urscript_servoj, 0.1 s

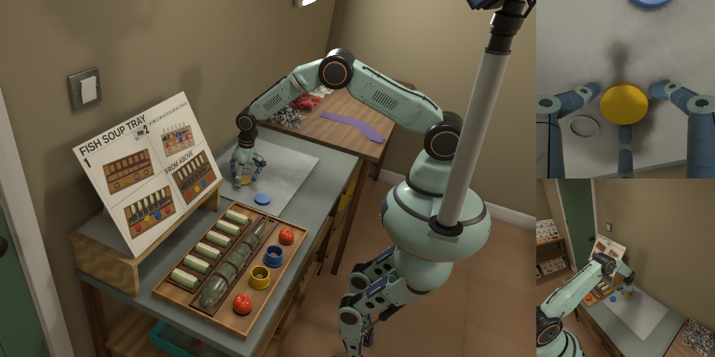R joints -6 57 74 -1 42 -33, 592 61 25, 1 0 -100, 77 63 1, 68, tips 0 -42 147, 36 21 146, -37 21 147. Torso joints 291. Base. Camera 93 1206 885, 27 -78 -56, -91 -40 11
servoj([-0.0976, 1.0029, 1.2845, -0.0182, 0.7270, -0.5737])
rq_move(132)
set_thumb([0.000, -0.042, 0.147])
set_index([0.036, 0.021, 0.146])
set_middle([-0.037, 0.021, 0.147])
set_torso([0.291])
set_base([0.000, 0.000, 0.0000])

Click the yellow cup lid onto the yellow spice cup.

servoj([-0.0958, 1.0040, 1.2805, -0.0127, 0.7336, -0.5729])
rq_move(131)
set_index([0.037, 0.021, 0.147])
